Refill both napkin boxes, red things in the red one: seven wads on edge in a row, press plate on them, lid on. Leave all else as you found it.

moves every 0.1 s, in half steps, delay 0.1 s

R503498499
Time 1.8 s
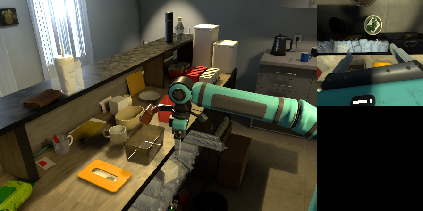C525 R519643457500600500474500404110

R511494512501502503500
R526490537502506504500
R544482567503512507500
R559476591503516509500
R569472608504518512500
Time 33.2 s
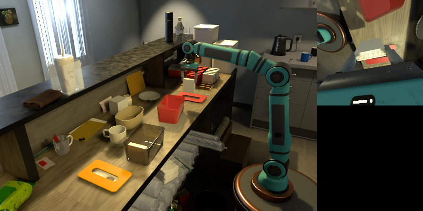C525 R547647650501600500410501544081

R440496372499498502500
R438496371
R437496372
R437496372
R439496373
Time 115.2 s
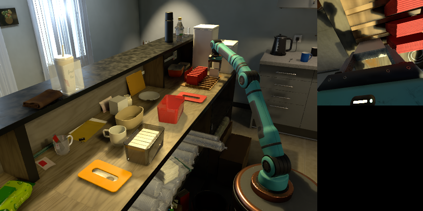C525 R622673796500600500411500546083

R501440496
R496416488
R488412475
R476418447
R461428420
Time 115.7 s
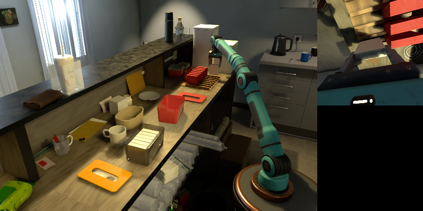C525 R621662795500600500411500546083

R452434397
R444438387502500501500
R442450383
R440462379
R438476375
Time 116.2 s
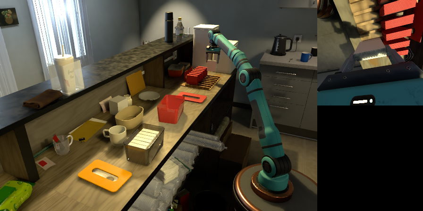C525 R611649776500600500411500546083

R437486372
R438494371500498500500
R437496372
R437496372
R437496372499498502500
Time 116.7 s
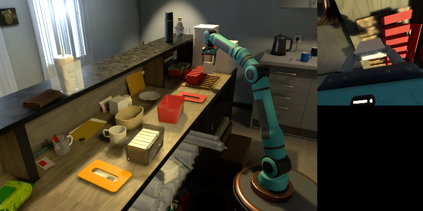C525 R597647749500600500411500546083

R437496372
R437496372
R437496372
R437496372500498500500
R437496372
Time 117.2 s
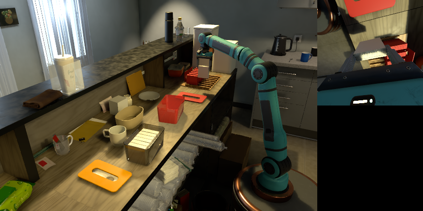C525 R584647722500600500411500545083

R437496372
R437498372
R438496371499498502500
R437496372
R437496372
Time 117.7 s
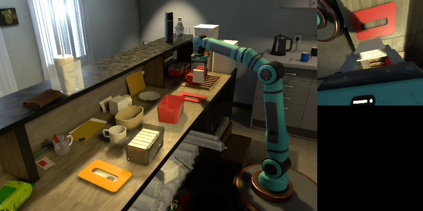C525 R570647696500600500410500544083

R437498372
R437496372
R437496372
R436496374499498502500
R436496371
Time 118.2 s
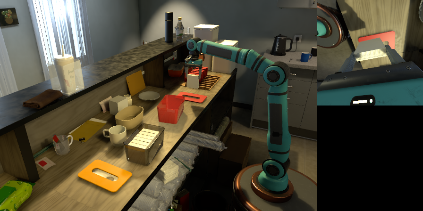C525 R556646669500600500410500544083

R436498371
R436498371
R436496374500498500500
R436496374
R436496374
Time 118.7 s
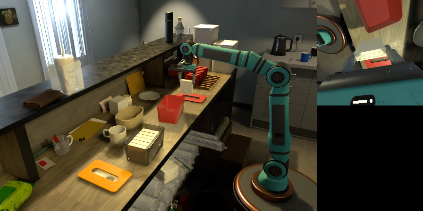C525 R543647642500600501410500543083

R437496372
R437496372
R436498374497498501500
R435498373
R435498373
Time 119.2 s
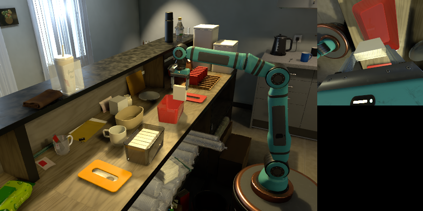C525 R529646615500600501409500542083

R435496373499498502500
R436498374
R436498374
R436498374
R436498374
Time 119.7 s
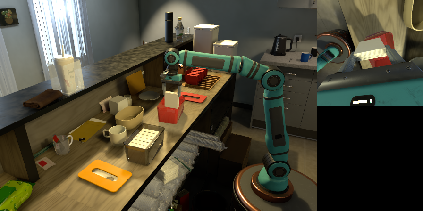C525 R515646589500600501409500541083

R436498374500498500500
R436498374
R436498374
R437498377497498501500
R438498378
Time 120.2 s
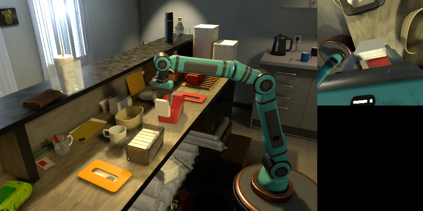C525 R501646562500600501408500540083

R443498386
R454498405
R467498431
R483496461
hold
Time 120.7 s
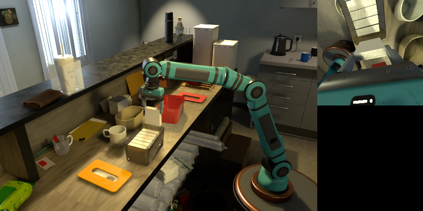C525 R489647539500600500408500540083

hold
hold
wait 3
R503498507
hold
hold
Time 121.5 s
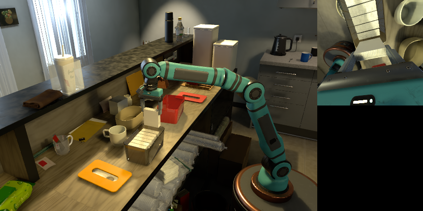C525 R488646537500600500408500540083

R503496502
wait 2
R503520502
R503546502
R503576502
R502590501
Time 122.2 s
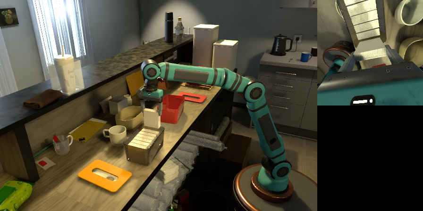C525 R489650537500600500408500540083

R502588501
R503576499
R501562498
R501552496
R501542496
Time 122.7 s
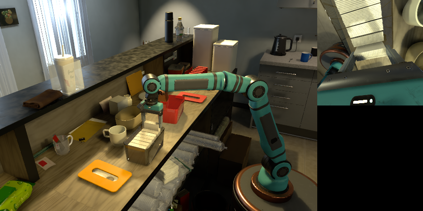C525 R488667537500600500408500540083

R501532496
R501518498
R502508501500500500513
R502500501
hold
